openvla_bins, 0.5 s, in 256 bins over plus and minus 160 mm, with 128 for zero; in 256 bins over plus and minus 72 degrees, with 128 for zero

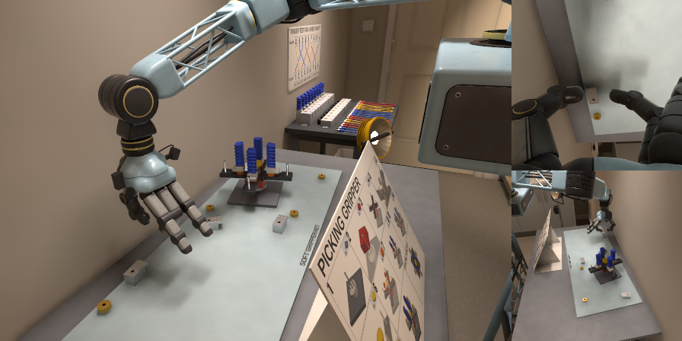R -221 120 691, 3 90 43, 84 20 -50, 38, tips 0 -32 158, 30 125 157, 0 30 160, -30 125 157. Camera 505, -4 -90 -43

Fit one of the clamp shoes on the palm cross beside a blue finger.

102 174 110 127 110 120 64 128 128 128 128 128 128 128 128 128 128 128 128
